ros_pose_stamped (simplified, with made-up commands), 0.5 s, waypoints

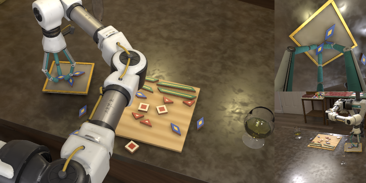R 583 163 848, 0 0 -100, -75 -67 0, 25, tips 0 -19 200, 16 8 199, -17 9 199. Base. Camera -238 -502 1820, 64 28 -72, 40 -92 0
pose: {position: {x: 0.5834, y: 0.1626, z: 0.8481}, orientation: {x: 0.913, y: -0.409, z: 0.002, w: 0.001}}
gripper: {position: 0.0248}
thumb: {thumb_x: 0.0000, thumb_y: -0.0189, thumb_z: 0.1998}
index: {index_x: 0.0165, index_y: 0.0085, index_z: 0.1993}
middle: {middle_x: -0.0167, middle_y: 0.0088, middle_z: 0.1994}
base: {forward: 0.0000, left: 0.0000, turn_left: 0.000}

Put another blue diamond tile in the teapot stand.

pose: {position: {x: 0.5835, y: 0.1626, z: 0.8478}, orientation: {x: 0.913, y: -0.409, z: 0.002, w: 0.001}}
gripper: {position: 0.0309}
thumb: {thumb_x: 0.0000, thumb_y: -0.0224, thumb_z: 0.1999}
index: {index_x: 0.0190, index_y: 0.0098, index_z: 0.1995}
middle: {middle_x: -0.0190, middle_y: 0.0103, middle_z: 0.1996}
base: {forward: -0.0001, left: 0.0000, turn_left: 0.000}
